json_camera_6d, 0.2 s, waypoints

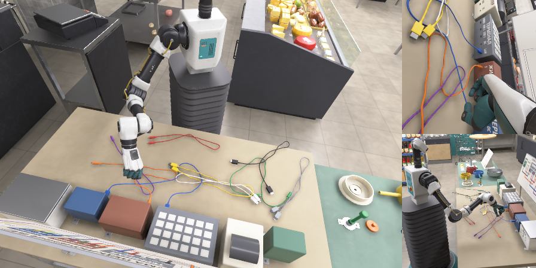R -308 176 944, -46 71 53, 63 68 -37, 6, tips 18 32 106, 18 63 108, 6 43 74, -10 41 66, -21 39 59. Base. Camera 910, 7 -65 -75
{"arm": {"position": [-0.308, 0.176, 0.944], "rotation": [0.625, -0.165, 0.763, 0.630, 0.685, -0.367], "gripper": 0.006, "thumb": [0.018, 0.032, 0.106], "index": [0.018, 0.063, 0.108], "middle": [0.006, 0.043, 0.074], "ring": [-0.010, 0.041, 0.066], "little": [-0.021, 0.039, 0.059]}, "base": [0.000, 0.000, 0.000]}

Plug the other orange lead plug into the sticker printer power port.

{"arm": {"position": [-0.343, 0.164, 0.953], "rotation": [0.726, -0.076, 0.683, 0.510, 0.725, -0.462], "gripper": 0.006, "thumb": [0.018, 0.032, 0.106], "index": [0.018, 0.062, 0.108], "middle": [0.006, 0.044, 0.074], "ring": [-0.010, 0.041, 0.065], "little": [-0.021, 0.039, 0.059]}, "base": [0.000, 0.000, 0.000]}
